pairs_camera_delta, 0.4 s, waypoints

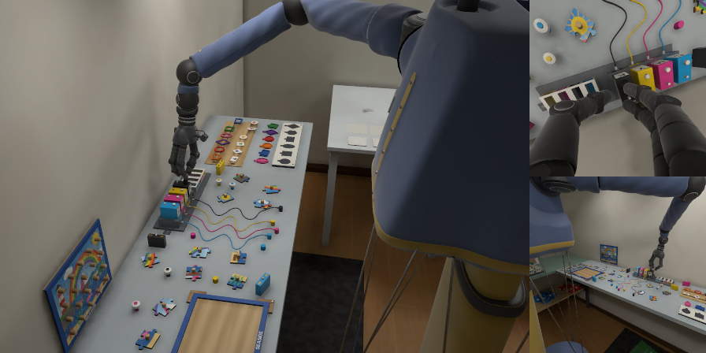R -289 -22 1761, -9 92 37, -47 29 -83, 18, tips 0 -21 177, 15 19 181, -15 20 178. Base. Camera 1842, 1 -85 -53

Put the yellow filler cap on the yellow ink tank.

position x=+3 y=-4 z=-13 rotation rx=+0.1 ry=+0.0 rz=+0.0 grip=-1 thumb thumb_x=+0 thumb_y=-1 thumb_z=+0 index index_x=+0 index_y=+0 index_z=-3 middle middle_x=+0 middle_y=+0 middle_z=+0 | base forward=+0 left=+0 turn_left=+0.0
